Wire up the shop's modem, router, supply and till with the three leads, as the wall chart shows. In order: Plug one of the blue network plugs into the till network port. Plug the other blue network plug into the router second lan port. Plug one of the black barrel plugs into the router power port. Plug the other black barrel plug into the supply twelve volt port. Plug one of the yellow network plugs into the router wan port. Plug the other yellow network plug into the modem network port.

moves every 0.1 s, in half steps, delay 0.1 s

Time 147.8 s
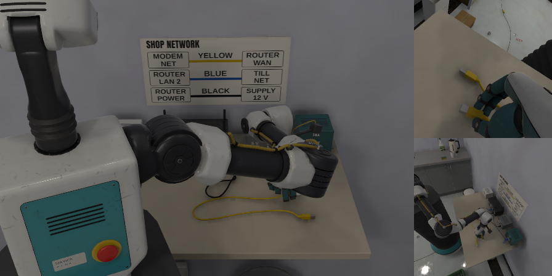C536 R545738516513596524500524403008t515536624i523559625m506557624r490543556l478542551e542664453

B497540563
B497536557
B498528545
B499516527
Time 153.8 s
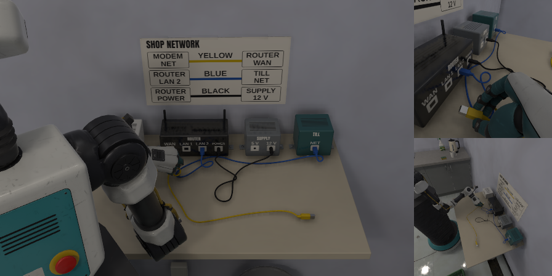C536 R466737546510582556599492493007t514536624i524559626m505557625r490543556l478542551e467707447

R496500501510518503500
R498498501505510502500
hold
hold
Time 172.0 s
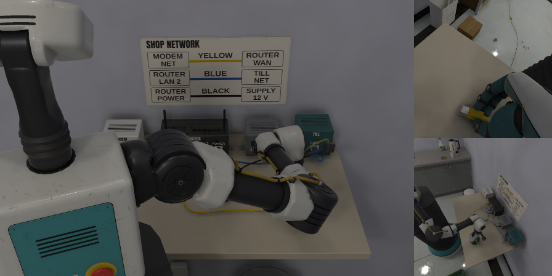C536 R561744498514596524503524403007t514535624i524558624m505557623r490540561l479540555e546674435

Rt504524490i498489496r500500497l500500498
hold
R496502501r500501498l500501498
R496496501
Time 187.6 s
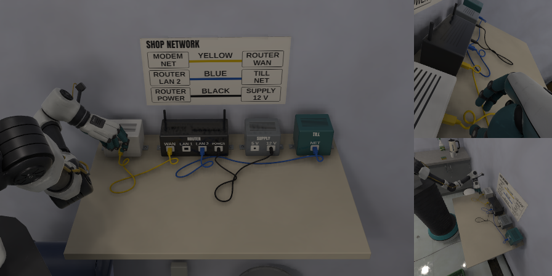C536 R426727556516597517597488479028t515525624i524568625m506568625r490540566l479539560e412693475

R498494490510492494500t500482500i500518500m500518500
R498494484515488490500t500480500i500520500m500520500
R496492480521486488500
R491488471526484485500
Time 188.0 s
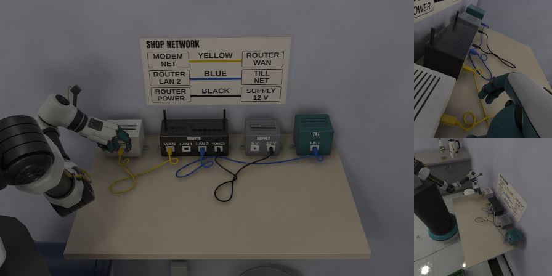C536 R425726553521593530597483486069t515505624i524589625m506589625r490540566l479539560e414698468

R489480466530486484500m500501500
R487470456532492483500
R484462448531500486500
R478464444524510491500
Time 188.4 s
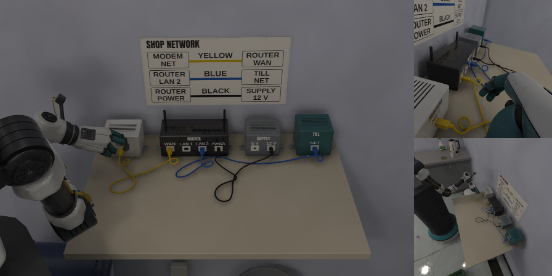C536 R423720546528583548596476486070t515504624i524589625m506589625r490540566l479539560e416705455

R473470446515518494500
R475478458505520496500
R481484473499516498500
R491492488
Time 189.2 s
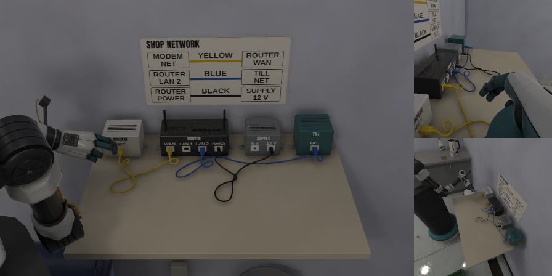C536 R419716537537579549593474472070t515504624i524589625m506589625r490540566l479539560e409706452

hold
hold
R499498498
hold
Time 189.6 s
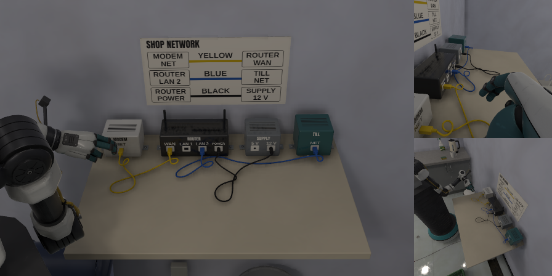C536 R419716537537579549593474472070t515504624i524589625m506589625r490540566l479539560e409706452

hold
hold
hold
hold
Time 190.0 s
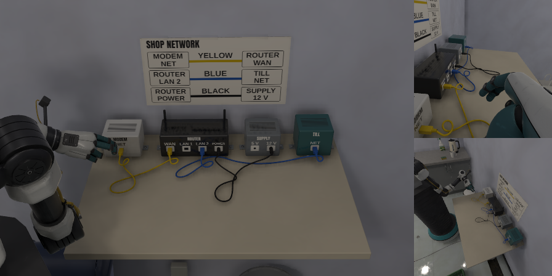C536 R419716537537579549593474472070t515504624i524589625m506589625r490540566l479539560e409706452

done
